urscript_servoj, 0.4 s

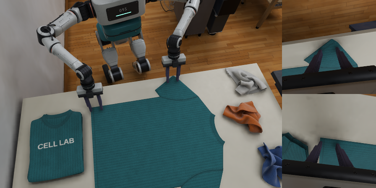R joints 112 46 -117 80 -87 68 -136, 619 -339 823, 33 -7 -94, 20 98 0, 50. L joints 114 29 -118 86 -81 61 -138, 602 151 824, 33 -7 -94, 20 98 -1, 50. Torso joints 196. Base. Camera 1138 -237 1871, -43 15 -89, 35 94 -2
servoj([1.9633, 0.8051, -2.0439, 1.4026, -1.5144, 1.1845, -2.3654]) # right
rq_move(155) # right
servoj([1.9954, 0.5131, -2.0627, 1.4997, -1.4091, 1.0702, -2.4038]) # left
rq_move(155) # left
set_torso([0.196])
set_base([0.000, 0.000, 0.0000])

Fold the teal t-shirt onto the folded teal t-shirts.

servoj([1.9498, 0.8014, -2.0450, 1.3938, -1.5188, 1.1728, -2.3672]) # right
servoj([1.9824, 0.5087, -2.0654, 1.4921, -1.4163, 1.0608, -2.4037]) # left
